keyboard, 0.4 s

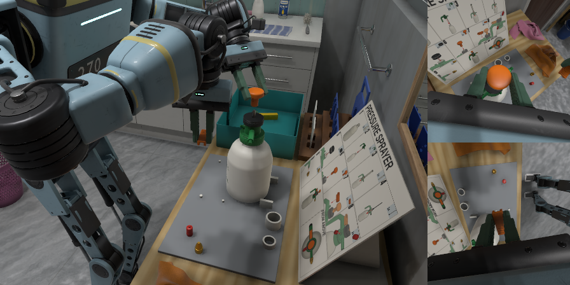R -19 365 580, 0 100 0, -99 0 16, 17. L 104 333 729, 34 72 -61, -88 1 -48, 39. Base. Camera 651, 1 55 84, 100 -1 0

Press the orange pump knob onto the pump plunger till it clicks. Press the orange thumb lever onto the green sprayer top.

R> x10 L> d1 f6 k1 x11
